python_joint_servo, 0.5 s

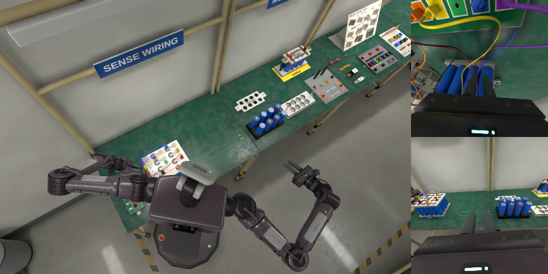R joints 111 129 -96 106 -64 52 -138, 347 -467 375, 66 67 -34, 71 -70 0, 18. L joints 38 107 -89 118 -24 24 39, 259 356 93, 17 -55 -81, 88 47 -13, 15. Torso joints 753. Base. Camera -138 -26 1560, 43 1 -91, 16 -99 7
right.servo_j([1.932, 2.243, -1.675, 1.858, -1.118, 0.908, -2.414])
right.gripper.move(0.018)
left.servo_j([0.661, 1.867, -1.560, 2.054, -0.418, 0.420, 0.687])
left.gripper.move(0.015)
torso.move(0.753)
base.move(0.000, 0.000, 0.000)

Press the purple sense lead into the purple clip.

right.servo_j([1.931, 2.244, -1.674, 1.858, -1.119, 0.909, -2.415])
left.servo_j([0.676, 1.960, -1.508, 2.111, -0.470, 0.465, 0.700])
